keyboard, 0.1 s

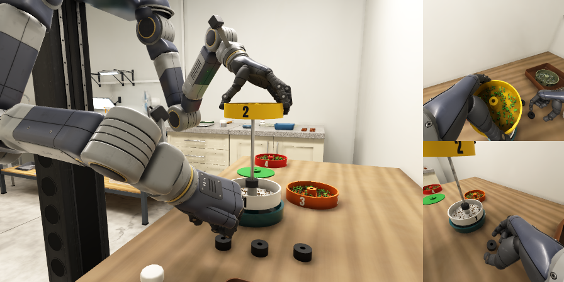R 4 209 424, -5 81 59, 100 0 8, 26, tips 15 18 124, 15 76 126, 7 43 74, -10 40 66, -21 39 60. L 92 19 571, -17 88 -44, -92 1 38, 96, tips 15 23 117, 21 -118 118, 5 -117 120, -12 -113 118, -28 -107 101. Base. Camera 268, 0 16 99, 100 1 0

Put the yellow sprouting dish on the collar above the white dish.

R> d3 f4 w1 L> f7
